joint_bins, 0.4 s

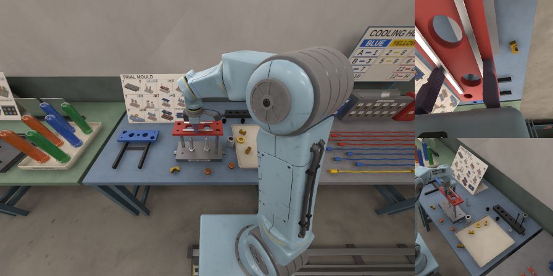R joints -26 16 7 102 -22 72 -77, 450 234 208, 1 0 -100, -100 0 -1, 58. Torso joints 429. Base. Head 0 47. Camera 20 185 616, 68 0 -73, 0 -100 0

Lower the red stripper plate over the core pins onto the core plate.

128 130 128 132 130 120 131 170 128 128 128 128 128 128
